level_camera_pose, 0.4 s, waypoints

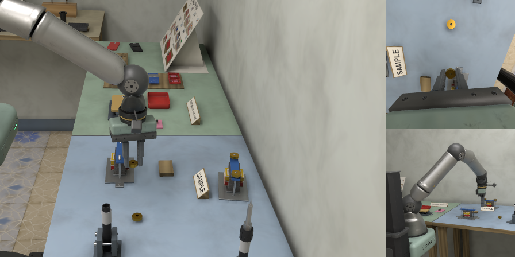R -117 651 1056, 0 100 -1, -96 0 -29, 24. Base. Camera 746, 3 46 89, 100 -6 0
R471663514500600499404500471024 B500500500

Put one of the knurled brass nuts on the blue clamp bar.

R463659523500600500416500445000
